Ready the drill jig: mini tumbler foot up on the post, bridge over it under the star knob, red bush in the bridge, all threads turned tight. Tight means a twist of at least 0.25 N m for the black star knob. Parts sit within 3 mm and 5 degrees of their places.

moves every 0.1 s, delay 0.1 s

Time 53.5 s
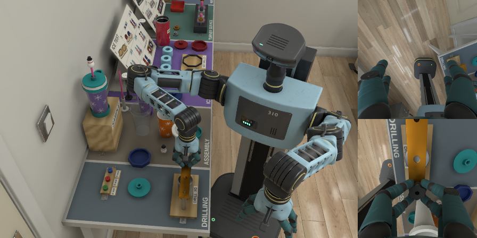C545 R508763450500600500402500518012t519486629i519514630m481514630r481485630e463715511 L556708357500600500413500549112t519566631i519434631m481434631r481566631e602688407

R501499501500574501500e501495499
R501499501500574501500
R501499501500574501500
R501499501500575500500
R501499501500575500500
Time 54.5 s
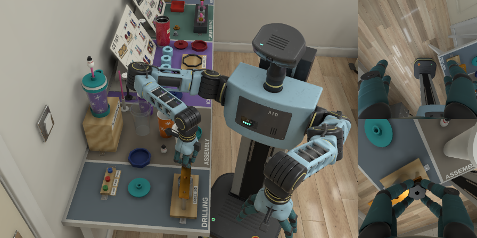C545 R508763450500600500570500571012t519486629i519514630m481514630r481485630e464712512 L556708357500600500413500549112t519566631i519434631m481434631r481566631e602688407

R501499501500574500500e501494500
R501499501500574500500
R501499501500574500500
R501499501500570500500
R501499501500552500500
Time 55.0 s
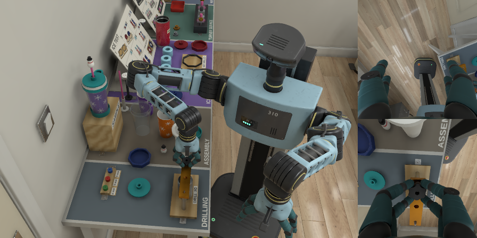C545 R508763450500600500597500477012t519486629i519514630m481514630r481485630e464711512 L556708357500600500413500549112t519566631i519434631m481434631r481566631e602688407

hold
Rt500508497
hold
hold
hold
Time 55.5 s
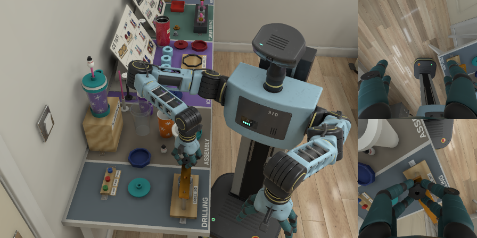C545 R508763450500600500583500445012t519486629i519514630m481514630r481485630e464711512 L556708357500600500413500549112t519566631i519434631m481434631r481566631e602688407

R501499501500499500500t500504499i500491497m500491497r500510497
R501499501500498500500t499500500i500499500m500501500r500501500
R501499501500494500500t500498500i500502500m500502500r500498500
R501499501500488500500t500496500i500504500m500504500r500496500
R501499501500470500500t500494500i500506500m500506500r500494500
R501499501500450500500t500492501i500507500m500508500r500493500e500501499
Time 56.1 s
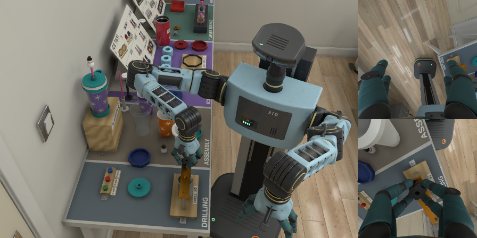C545 R508763450500600500586500450017t519484630i519517631m481517630r481483631e464711512 L556708357500600500413500549112t519566631i519434631m481434631r481566631e602688407

R501499501500435500500t500495501m500507500r500495500
R501499500500428500500i500503500m500503500r500498500
R501500500500426500500
R501500500500426501500e500500498
R501499501500425501500
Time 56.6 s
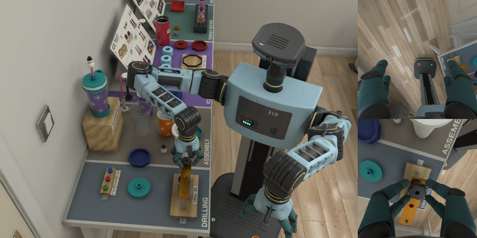C545 R508763450500600500592500539031t519477631i519524631m481524630r481476631e464712512 L556708357500600500413500549112t519566631i519434631m481434631r481566631e603688407

R501499501500425500500
R501499501500425500500
R501499500500425500500
R501499500499425500500
R501499500499425500500e500501500
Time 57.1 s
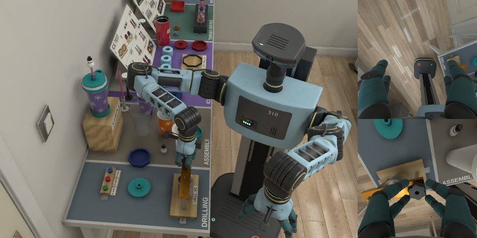C545 R508763450500600500513500599031t519477631i519524631m481524630r481476631e464714512 L556708357500600500413500549112t519566631i519434631m481434631r481566631e602688407

R501500501500425500500
R501499501500425500500
R501499501500425500500
R501499501500425500500
R501500501500425500500e499502500
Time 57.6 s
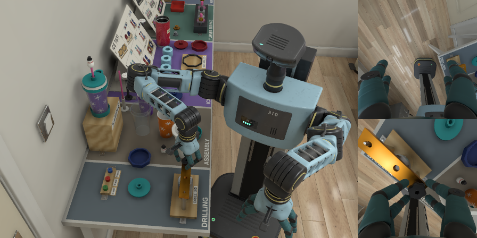C545 R508763450500600500428500569031t519477631i519524631m481524630r481476631e463714512 L556708357500600500413500549112t519566631i519434631m481434631r481566631e602688407

R501500500499425500500
R501500500499425500500
R501499500500425500500
R501499501500425500500
R501499501500425500500e500501499
